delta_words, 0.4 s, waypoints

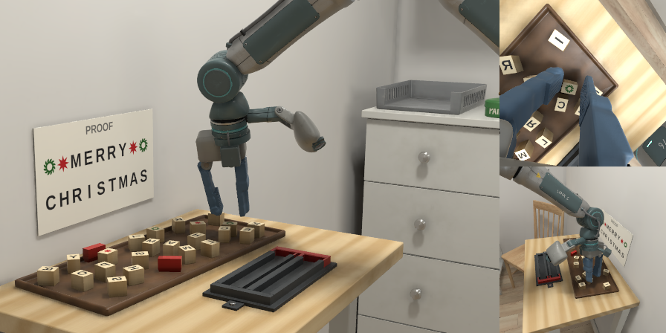R -14 339 1299, 12 97 20, 99 -10 -8, 30. Camera 394, 0 20 98, 100 -1 0

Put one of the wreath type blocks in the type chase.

R left 1 down 22 ccw 1
